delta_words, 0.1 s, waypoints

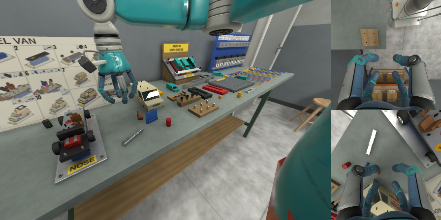R -136 148 313, 3 100 -3, -58 5 81, 42, tips 0 -27 123, 27 0 123, 0 28 123, -28 0 123. L -392 11 -60, 0 100 0, 98 0 -19, 44, tips 0 29 123, 29 0 123, 0 -28 123, -29 0 123. Base. Head -41 32. Camera 251, 0 53 85, 100 0 0

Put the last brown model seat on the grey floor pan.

R right 22 down 14 away 19 ccw 12 tipright 3 close 1t500500500i500500500m500500500r500500500 L right 0 tipaway 0 open 1t500500500i500500500m500499501r499500500 B500500500
